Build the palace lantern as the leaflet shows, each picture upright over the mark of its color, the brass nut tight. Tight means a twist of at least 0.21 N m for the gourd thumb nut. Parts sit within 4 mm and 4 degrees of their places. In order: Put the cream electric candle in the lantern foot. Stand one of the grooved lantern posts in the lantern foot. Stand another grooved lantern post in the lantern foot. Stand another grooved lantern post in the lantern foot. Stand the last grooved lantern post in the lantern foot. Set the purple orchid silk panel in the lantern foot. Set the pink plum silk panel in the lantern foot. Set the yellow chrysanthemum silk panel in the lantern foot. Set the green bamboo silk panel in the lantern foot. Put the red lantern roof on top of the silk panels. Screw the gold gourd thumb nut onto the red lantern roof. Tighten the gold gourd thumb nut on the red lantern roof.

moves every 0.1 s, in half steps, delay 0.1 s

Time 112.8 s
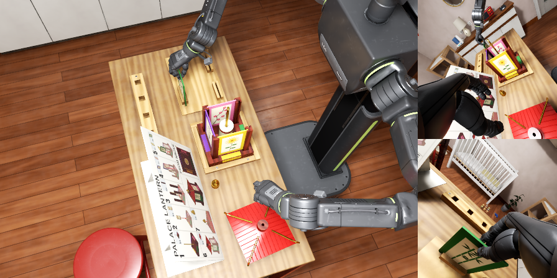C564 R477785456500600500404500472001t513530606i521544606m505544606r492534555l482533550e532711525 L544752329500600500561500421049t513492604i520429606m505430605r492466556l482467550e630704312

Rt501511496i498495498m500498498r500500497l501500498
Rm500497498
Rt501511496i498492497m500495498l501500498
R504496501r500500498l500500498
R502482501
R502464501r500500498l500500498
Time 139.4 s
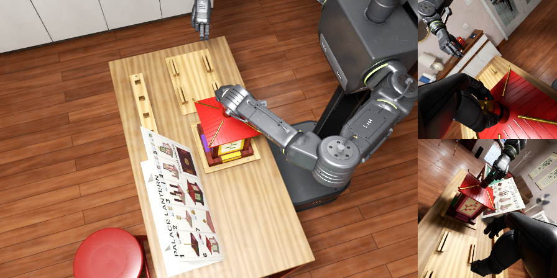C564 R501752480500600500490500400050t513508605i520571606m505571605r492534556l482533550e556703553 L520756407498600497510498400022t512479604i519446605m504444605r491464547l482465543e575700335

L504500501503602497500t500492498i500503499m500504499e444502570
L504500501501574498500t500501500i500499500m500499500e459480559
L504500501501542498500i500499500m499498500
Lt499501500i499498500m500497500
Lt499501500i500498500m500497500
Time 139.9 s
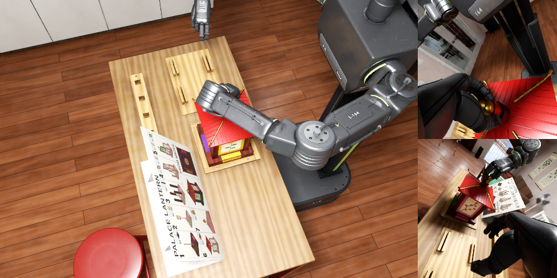C564 R501752480500600500490500400050t513508605i520571606m505571605r492534556l482533550e556703553 L520757406498600501442499418026t514482604i520444605m504443605r491464547l482465543e565702347

Lt499504500i500494500m500495500r500501501l500500501
Lt499505500i500494500m501495500r500501504
Lt499503500i500495500r500501503l500502504
L504498499t500501500r500501506l500501503
L504498499499490502500t500499500i500498500l501501504
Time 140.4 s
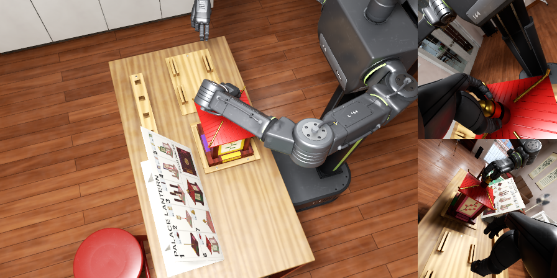C564 R501752480500600500490500400050t513508605i520571606m505571605r492534556l482533550e556703553 L520757407499600501441500420037t513487604i519438605m505437605r491465550l481466545e564702348

L504498499498474501500l501501503
L502498499495444503500r500500502e525480469
L502498499493410502500
L502498499491384502500l500500501e549444455
L502496499491372502500
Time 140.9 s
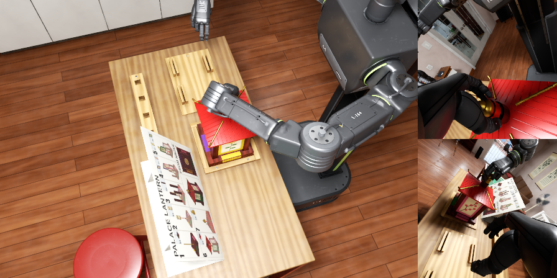C564 R501752480501600500490500400050t513508605i520571606m505571605r492534556l482533550e556703553 L520757407498600496468496405037t513486604i519436605m505436605r491466555l482467549e568699343

L502496501494370500500e541394501
L499496502494372498500e530382533
L499496502495376497500
L499496502495380497500
L501494498495380495500e511364660
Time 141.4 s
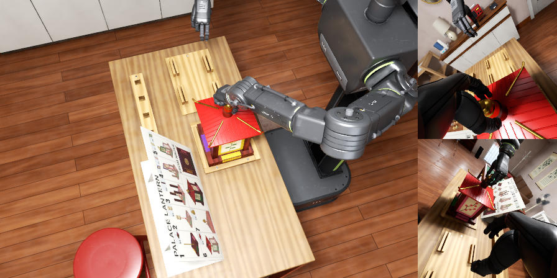C564 R501752480501600500490500400050t513508605i520571606m505571605r492534556l482533550e556703553 L520757407507599491561489422037t513486604i519436605m505436605r491466556l482467550e577676345

L500494494496378493500e506412634
L500496492498376493500e492468575
L498498491500372494500e478512521
L496498491500370494500e465542491
L498498491502368494500e456560478
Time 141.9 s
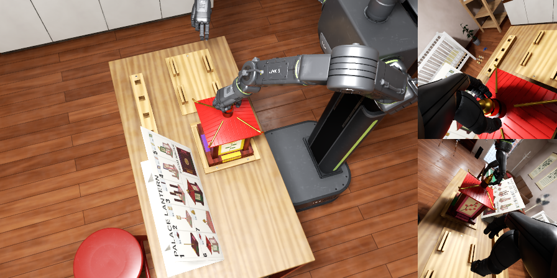C564 R501752480500600500490500400050t513508605i520571606m505571605r492534556l482533550e556703552 L520756407518598501598482504037t513486604i519436605m505436605r491466556l482467550e577659368

L502496494502368494500t500496500i500502500m500503500e454568479
L505498497501370496500t500495500i500504500m500505500
L507498498501370498500t500495500m500505500
L509498498500370500500t500496500i500504500m500505500
L509498498500372500500t500496500i500504500m500505500e476510552
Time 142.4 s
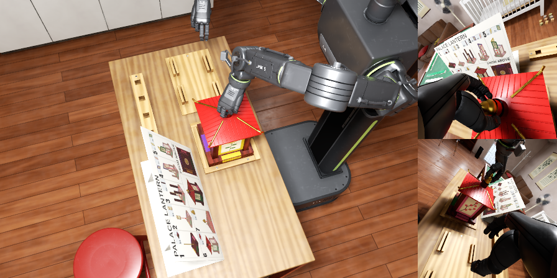C564 R501752480500600500490500400050t513508605i520571606m505571605r492534556l482533550e556703553 L519756406511597520548477585029t513482605i519439605m505440605r491466556l482467550e568670367

L509500498498382499500t500496500m500501500e483500557
L506500500498408499500t501496499i500501500m500502499e489498549
L502500499498474499500t503490497i500502499m500504498r500500498l500500499
L501500498500542500500t503485496i499505499m500507497l501500498
L499498498500594500500i499506499r500500497
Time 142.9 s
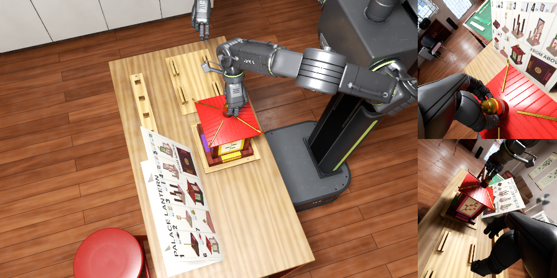C564 R501752480500600500490500400050t513508605i520571606m505571605r492534556l482533550e556703552 L519756406494598521476478595026t511480604i520441605m505442605r491466555l482467549e565670377

L497498497500618500500t502486497i499507499m500507498l501499498
L496498499500628500500r500500498l501500498
L498498501500630500500r500500498l500500498e513524419
L498500501500630500500
L499500504500628500500r500500498l500500498
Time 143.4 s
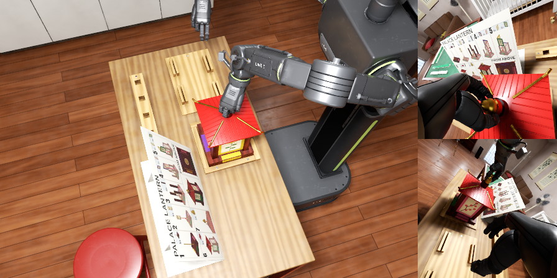C564 R501752480500600500490500400050t513508605i520571606m505571605r492534556l482533550e556703552 L519756406513598518556478580024t512479604i519441605m504443605r491466552l483467546e569670366

L499500504500628500500
L500500506501628498500r500499498l500499498
L503500505502630499500e517542436
L505500505502630499500
L507500506502630501500t503486496r500499498l500499499
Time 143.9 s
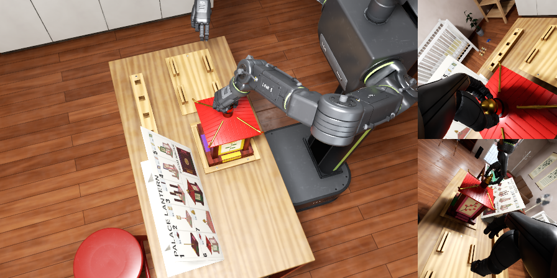C564 R501752480500600500490500400050t513508605i520571606m505571605r492534556l482533550e556703553 L519756406523597498597477495024t512479604i519441605m504443605r492466549l482466544e573677349

L507500506500630500500
L507500504500630500500
L509500505501630498500e480570490
L510500503501630498500e474564505
L512500503501630498500e467548522
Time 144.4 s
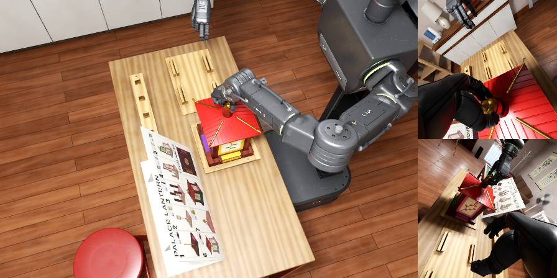C564 R501752480500600500490500400050t513508605i520571606m505571605r492534556l482533550e556703553 L519756406510597479547477415024t512479604i519441605m504443605r492465547l482465543e572691341

L512500501501632498500e463534536
L513500499501632498500e462508550
L513500499499632498500e462480564
L511500497499624498500t502490498i500505499m501505499r500499500e468452574
L509498496499600498500t501497500i500501500m500501500r500499500e476452568
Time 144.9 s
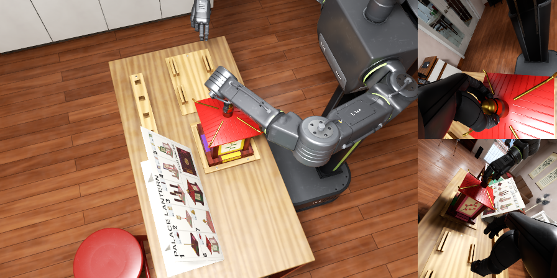C564 R501753480501600500490500400050t513508605i520571606m505571605r492534556l482533550e556703553 L519756407488597481452477415024t512479604i519442605m504443605r492465547l482465543e565696348

L509498496498572499500t500499500i500499500m500499500r500501500e484464552
L507498496498540499500t500500499i500498500m500497500r500501500e490484530
Lt500500499i500497500m500497500
Lt500501499i500496500m500496500
Lt500503500i500495500m500495500r500500501l500500501
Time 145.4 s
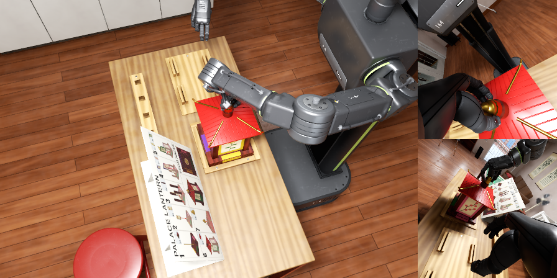C564 R501752480500600500490500400050t513508605i520571606m505571605r492534556l482533550e556703553 L520756407480597489416478451029t513483604i520440605m504441605r492465547l482465543e562689357

Lt500503500i500497500r500500503l500501503
L502498499498492499500m501497500r500501503l501502505
L501500498500460500500r500501505
L501500498499424502500r500501504l500500503e516486477
L500500500499392502500r500500504l500500502
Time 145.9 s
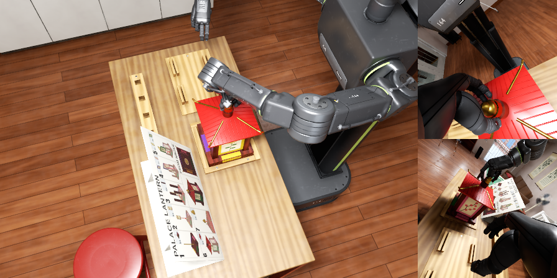C564 R501752480500600500490500400050t513508605i520571606m505571605r492534556l482533550e556703553 L519756407482597487420477445037t512486604i520436605m505436605r492466551l482467547e562689357

L500498500500374500500r500500502
L498498499502364501500l500500501e533486455
L498496499501362502500r500500501l500500501
L499498498501362502500e534458480
L499498498501362502500e532446498
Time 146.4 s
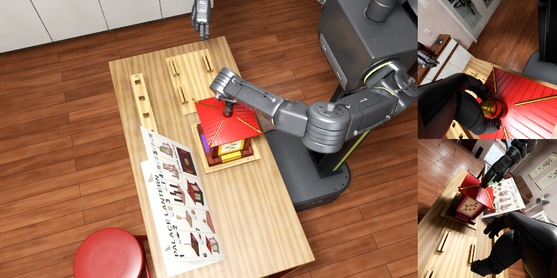C564 R501752480500600500490500400050t513508605i520571606m505571605r492534556l482533550e556703553 L519756406500597476499476403037t512486604i520436605m505436605r492466555l482467549e569684349

L499498498501362502500e523454506
L501496498501364502500e514468508
L501496496501364502500e504486507
L499498496501362504500e496482524
L500498494501362504500e485488533
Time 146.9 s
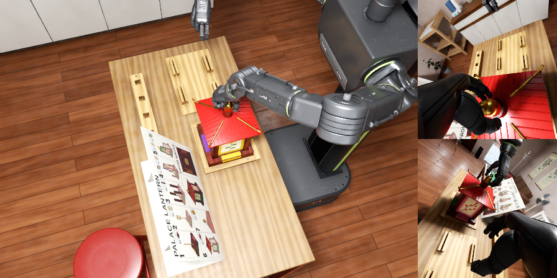C564 R501752480500600500490500400050t513508605i520571606m505571605r492534556l482533550e556703553 L519756406521597488584476452037t512486604i520436605m505436605r492466556l482467550e574675349

L501498496499362504500
L503498495499362502500
L503498495498362501500t500497500i500503500m500503500e469504554
L505498495498362501500t500496500i500505500m500505500
L505500495498362501500t500496500m500505500
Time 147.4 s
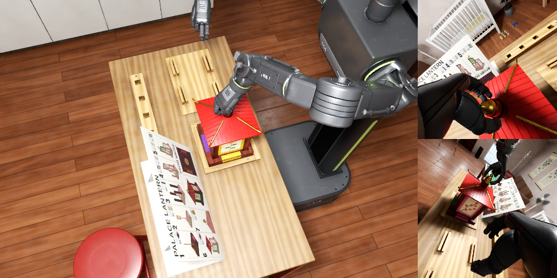C564 R501752480500600500490500400050t513508605i520571606m505571605r492534556l482533550e556703553 L519756406520597513582477552036t513485604i520436605m505436605r492466556l482467550e570672359

L507500496498362501500t500496500i500505500m500505500e473498571
L509500498498364499500i500505500m500505500e482484584
L508498500498374499500t500502500i500505500m500505500e487484579
L508498500498402499500t501499500i500501500m500501500e490496553
L504498499498470499500t502492499i500502499m500503498r500500499l500500499e496500522
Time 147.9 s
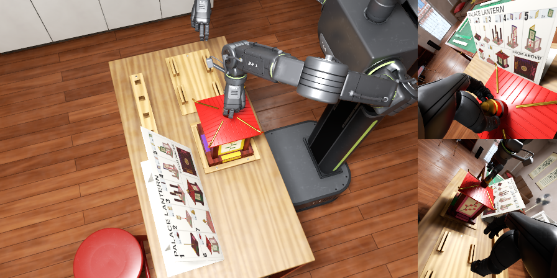C564 R501752480500600500490500400050t513508605i520571606m505571605r492534556l482533550e556703552 L519756406498597522495478597027t512483604i520443606m506442606r492466556l482467550e566671373

L502498501501540498500t501486497i499505498m499507497r500500497l501500498
L502498501501594498500t501485497i499507498m499508497
L500498500501618498500i499508498m500509497l501500498
L500498500500628500500r500500498l500500498
L502498501500630500500t499487497r500500498e514518423
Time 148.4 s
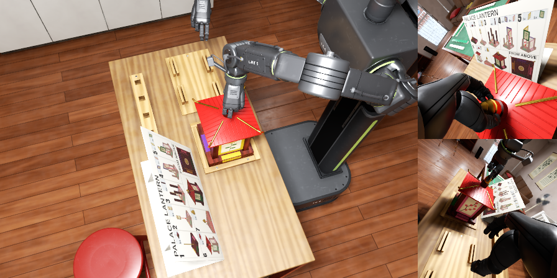C564 R501752480500600500490500400050t513508605i520571606m505571605r492534556l482533550e556703553 L519756406505598522520478595024t514480604i520443605m505443605r492466553l483467548e567669372

L501498502500630500500r500500498l500500498
L501498502500630500500
L503498503500630500500t498486496r500500498l500499498
L503498503501630498500e521532431
L504498501501630498500
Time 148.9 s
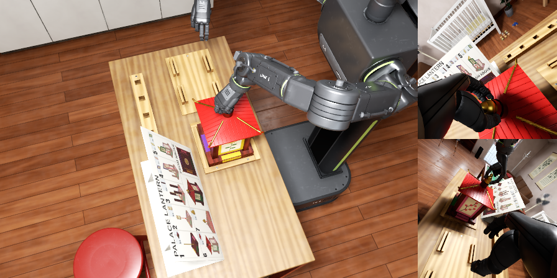C564 R501752480501600500490500400050t513508605i520571606m505571605r492534556l482533550e556703553 L519756406521597507591478534024t514480604i520444605m506443605r492466550l482467545e571674355

L506498502502630499500r500499498l500499499
L506498502502630501500e508558448
L506500500502632501500
L506500500502630501500
L504500499502630499500t498487497r499499499l500499499e481572487
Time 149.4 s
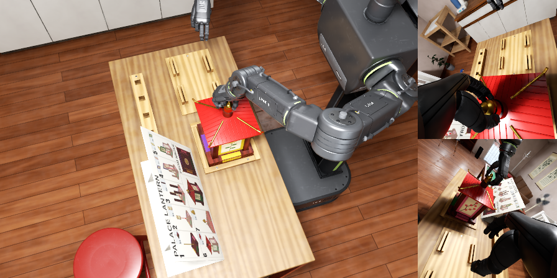C564 R501752480500600500490500400050t513508605i520571606m505571605r492534556l482533550e556703553 L519756407518597485577476440024t513480604i520444605m506442605r492465548l482465543e573684343

L505500497501630498500
L507500498501632498500e468552520
L507500498501632498500e464540534
L505500495501632496500e464508548
L505500495501630496500e464476565
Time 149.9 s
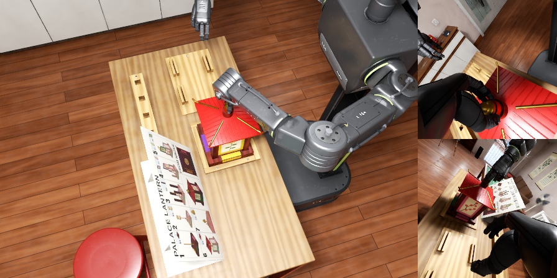C564 R501752480500600500490500400050t513508605i520571606m505571605r492534556l482533550e556703553 L519756407497597476490476403025t513480604i520444605m506442605r491465547l482464543e568697344

L505498495501624498500t499490498i499505499m500506498e468454572
L503498497501602498500t500497500i500501500m500502500e476454566
L503498497500572500500t500501500i500499500m500499500e482466551
L502498499500540500500t500501500i500499500m500498500
Lt499502500i500498500m500498500
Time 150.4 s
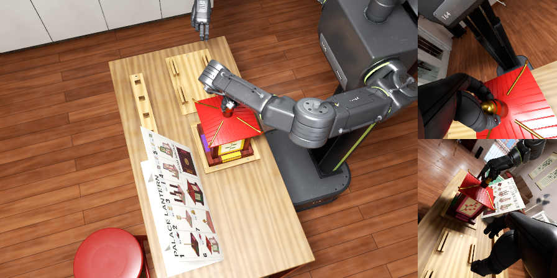C564 R501752480500600500490500400050t513508605i520571606m505571605r492534556l482533550e556703552 L519756406482597487420477444027t514481605i520443605m506442606r491465547l482464542e562690356

Lt499502500i500498500m500497500
Lt500504500i500495500m500495500r500500501l500500501
Lt500503500r500501503l500501503
Lr501502504l501502504
Lr500501505l501502505
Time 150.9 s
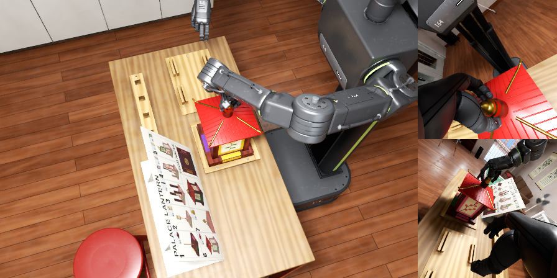C564 R501752480500600500490500400050t513508605i520571606m505571605r492534556l482533550e556703553 L519756406481597488416477450036t513485605i520437605m506436606r491465548l481465544e562689358

hold
L503500497r500501502l500500502
Lr500500502l500500501
Ll500500501
L505498497
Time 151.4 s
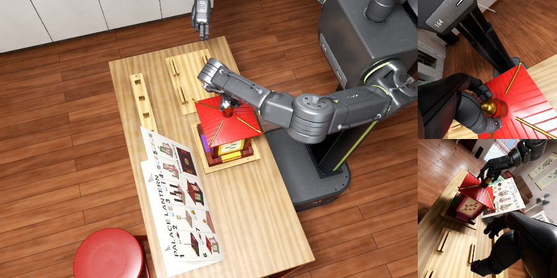C564 R501752480500600500490500400050t513508605i520571606m505571605r492534556l482533550e556703553 L519756406481597488416477450037t513486605i520436605m506435606r492467554l482467549e562689358

Lr500500501
Lr500500501
L502498501500478500500
L502498501500442500500e510490486
L500500500500406500500
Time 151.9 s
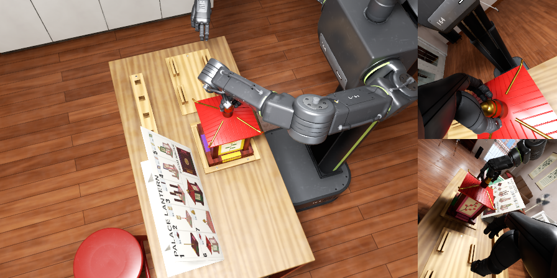C564 R501752480500600500490500400050t513508605i520571606m505571605r492534556l482533550e556703553 L519756406482597486420477444037t513486605i520436605m506435606r492466555l482467549e562689357

L500500500499382502500
L498498499499370502500e533488453
L498498499501364502500l500501501
L498498499503362503500
L499498498503362503500e535444493
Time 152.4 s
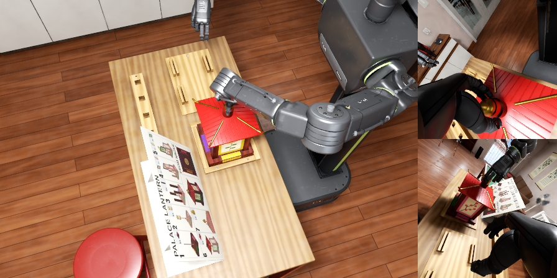C564 R501752480500600500490500400050t513508605i520571606m505571605r492534556l482533550e556703553 L519757406500597475499475403037t513486605i520436605m506435606r492466555l482467550e568685349

L501498498501362502500e528444505
L501496498501362502500e520458510
L501498496501364502500e508478508
L501498496501364502500e498496508
L499498496501362502500e487498517
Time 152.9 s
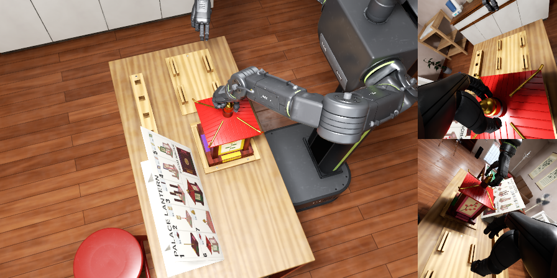C564 R501752480501600500490500400050t513508605i520571606m505571605r492534556l482533550e556703553 L519756406521597488585476453037t513486605i520436605m506435606r492466555l482468550e574674349

L499498496499362504500
L501498496499362504500
L503498495497362503500t500499500i500501500m500501500
L505498495498362501500t500495500i500505500m500506500e470502556
L506498493498362501500
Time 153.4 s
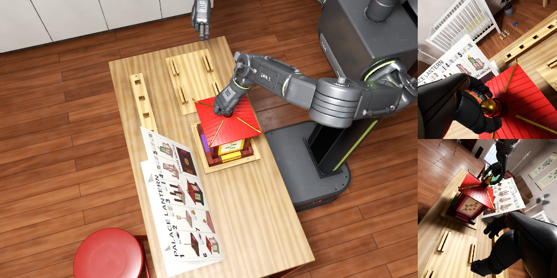C564 R501752480500600500490500400050t513508605i520571606m505571605r492534556l482533550e556703552 L519756406519597512582477552036t513485605i520437605m506436606r492466555l482468550e571672358

L508500494498362499500t500495500i499505500m500506500e471506563
L509500496498362499500t500495500i499505500m500506500e476494574
L509500498498370499500t501500500i500505500m500506500e485486581
L508498500498382499500t501498500i500501500m500501500e488492569
L504498501498434499500t502491498i500503499m499503498l501499499
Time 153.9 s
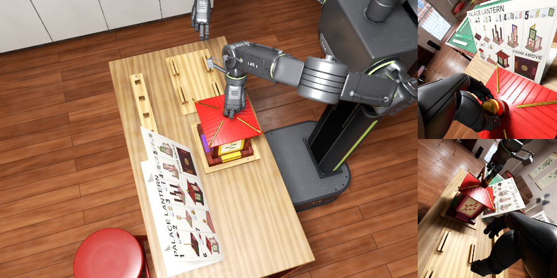C564 R501752480500600500490500400050t513508605i520571606m505571605r492534556l482533550e556703552 L519756405499597522495478597027t512483605i520443606m506444606r492466555l482468550e566671372

L502498501498506499500t502485496i499505498m499505497r500500498l501500498
L501500498500572500500t502482496i499508498m499509497l501500498
L501498498500608500500t502486497i499507498m500507497r500500497l501500498
L499498498501624498500l501500498
L500498500501628498500t500484496i499507498m500508497r500500498l500500498e513516429
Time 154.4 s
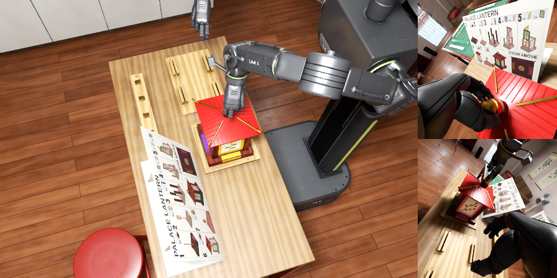C564 R501752480500600500490500400050t513508605i520571606m505571605r492534556l482533550e556703552 L519756406505598521521478595024t513481605i520443605m505444605r492466553l483467548e567669373

L499498502500630500500r500500498l500500498
L499498502502630501500r500500498l500500498
L501498502502630501500r500500498
L503500503501630498500e521528431
L503500503500628500500t499485496r500499498l500499498
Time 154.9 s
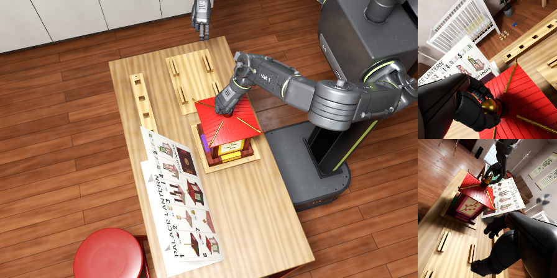C564 R501752480501600500490500400050t513508605i520571606m505571605r492534556l482533550e556703553 L519756406521597507592478533024t513480605i520443605m505444605r492467550l482467545e571673357

L505500503501628498500
L505500503502630499500
L508500502502630499500e502562453
L508500502502630499500t499486496i498509498r500499499l500499499e495568464
L508500500502628499500e487570478
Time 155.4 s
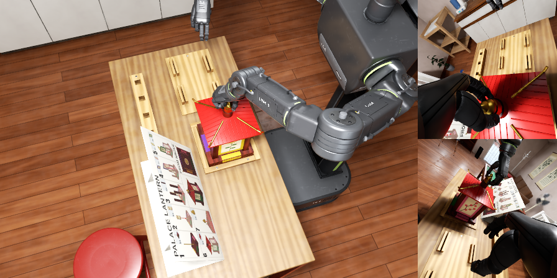C564 R501752480500600500490500400050t513508605i520571606m505571605r492534556l482533550e556703553 L519756406518597484576477440024t513480604i520443605m505443605r492466548l482466543e573683344

L508500500501630498500
L509500498501630496500
L509500498501630496500i499509498r499499499e464550528
L509500496501630496500e464524540
L509500496501630498500e464488557
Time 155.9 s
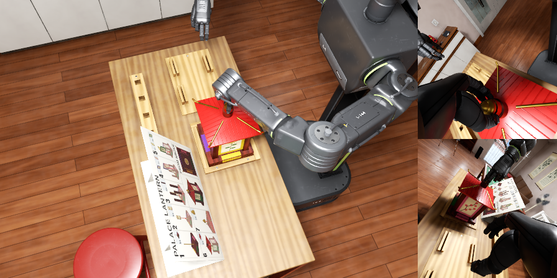C564 R501752480500600500490500400050t513508605i520571606m505571605r492534556l482533550e556703553 L519756407497597476490476403024t512480604i520443605m505443605r492464547l482465542e569697343

L509500496501630498500t500487497e464462571
L507500496501612498500t501493499i500504499m500504499e471454571
L505498495501586498500t501500500i500499500m500499500e479456563
L503498495498554499500t501500500i500498500m500498500
Lt500501500i500497500m500497500
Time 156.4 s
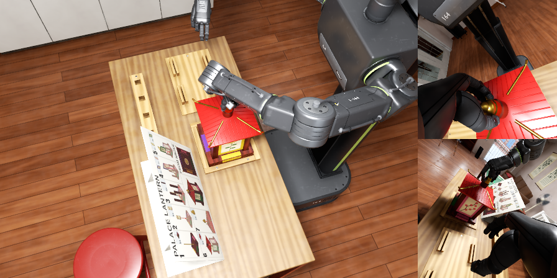C564 R501752480500600500490500400050t513508605i520571606m505571605r492534556l482533550e556703553 L520757406482598487420478445027t512482605i520442605m504442605r491464547l482465542e563690355

Lt500501500i500497500m500497500
Lt500503500i500496500m500497500
Lt500504500i500496500m500496500r500500501l500500502
Lt501503500i500497500r500502505l500501502
Lm501498500r500501504l501502505
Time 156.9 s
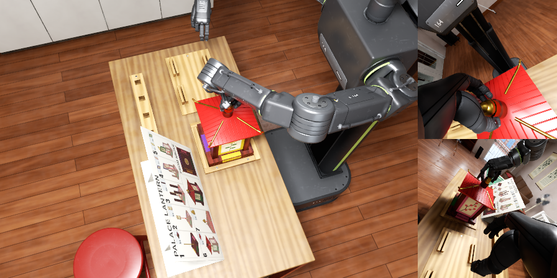C564 R501752480500600500490500400050t513508605i520571606m505571605r492534556l482533550e556703553 L519757406481597488416477450035t512485605i520437605m504437605r491464547l482465543e562689358

L502500501500478500500r500501506l500501503e505494497
L502500501502444501500
L501500502502406501500r500501504l500500501e522480473
L499498502502382501500r500500502l501500501e527494453
L500498500502368501500l501500501e532494449
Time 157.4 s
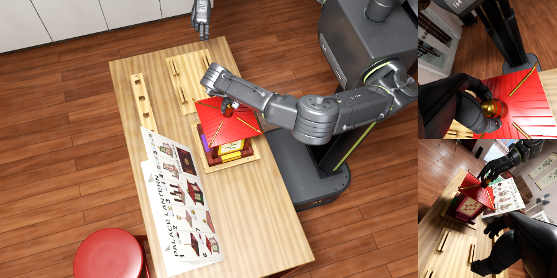C564 R501752480501600500490500400050t513508605i520571606m505571605r492534556l482533550e556703553 L519757406487597481441477422037t513485605i520436605m505436605r491466555l482467547e564687356

L498498499501364502500l500500501
L498498499501362502500l500500501e536462472
L498496499501362502500l500500501e532450490
L500496500502364501500l500500501e529448500
L501498498502364501500e518458511
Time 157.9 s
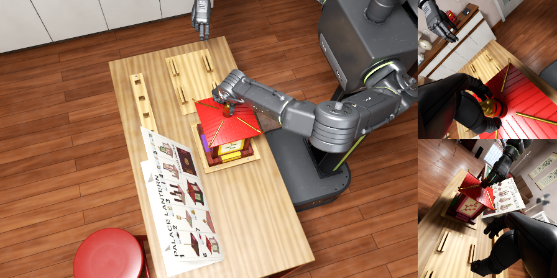C564 R501752480501600500490500400050t513508605i520571606m505571605r492534556l482533550e556703553 L519757406510597478540476411037t513486605i520436605m505436605r491466556l482467549e572681348

L501498496502364501500e509478506
L499498496501362502500l501500501e498496506
L499498496501362504500
L499498496499362504500
L501498496499364502500
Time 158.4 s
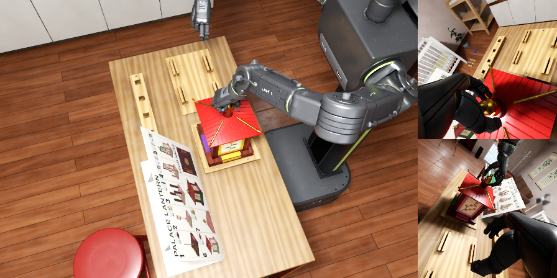C564 R501752480501600500490500400050t513508605i520571606m505571605r492534556l482533550e556703552 L519757406523597499597477492037t513486605i520436605m505436605r491466556l482467550e574675350

L503498495498362501500t500499500i500501500m500501500e472490559
L505498495498362501500t500495500i500505500m500505500
L506498493498362499500
L507498496498362499500t500495500i500505500m500505500
L509500496499364498500t500495500i500505500m500506500e477500570
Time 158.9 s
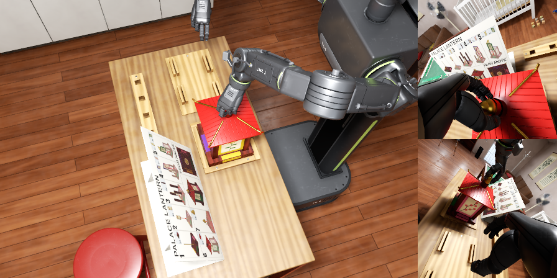C564 R501752480500600500490500400050t513508605i520571606m505571605r492534556l482533550e556703552 L519757406512597520553477581029t513482605i520440605m505440605r491466556l482467550e568672363

L509500498499370498500t500501500i500505500m500506500e483494570
L508498500498382499500t501495499i499502499m500502499e489488572
L506498502498436499500t502489498i499504499m500503498r500500498l500500498e494490546
L504498501500512500500t503483496i499506498m499506497
L500498500500580500500i499507498r500500497
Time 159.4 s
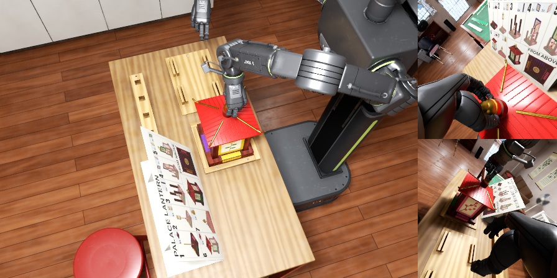C564 R501752480500600500490500400050t513508605i520571606m505571605r492534556l482533550e556703553 L519757406495597522479478595025t512480605i520442605m506442605r491466555l482467549e565670376

L499498498500620500500t502485496i499509498m500509497l501500498
L498498499500636500500t500485496r500500498e516508434
L499498502500640500500r500500498l501500498e514528410
L499498504500640500500r500500498l500500498
L499498504502642501500
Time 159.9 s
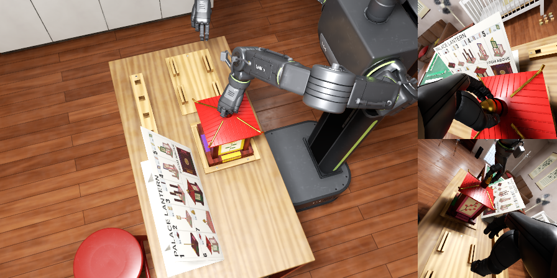C564 R501752480500600500490500400050t513508605i520571606m505571605r492534556l482533550e556703552 L519757406515597517564478573024t513479605i520442605m505442605r492466551l483467546e568670366

L501498504502642501500r500500498l500500498e523532421
L503498505502642501500
L505498505502642501500
L505498505502642501500r500499498l500499499e511556443
L505498503502640501500
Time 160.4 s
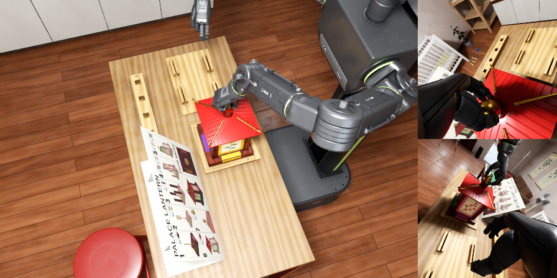C564 R501752480501600500490500400050t513508605i520571606m505571605r492534556l482533550e556703553 L519757406522597494594477474024t512479604i520443605m505442605r492466549l482467544e573679348

L507498504499640502500
L508498502500642500500
L508498502500644500500e473576501
L508500500502644501500e466562520
L508500500502644501500e461538539
